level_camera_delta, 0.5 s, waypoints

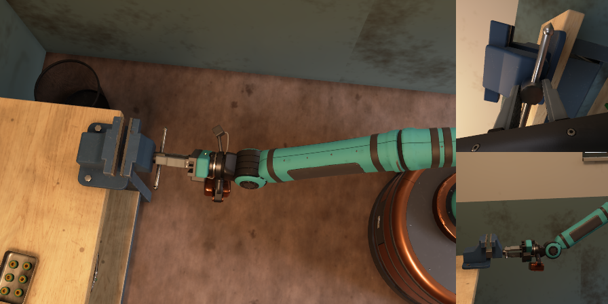R -197 1274 346, -99 0 13, 6 89 45, 29. Camera 2220, -2 96 27, 100 3 0

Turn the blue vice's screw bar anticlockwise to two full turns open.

R500498499503500499519
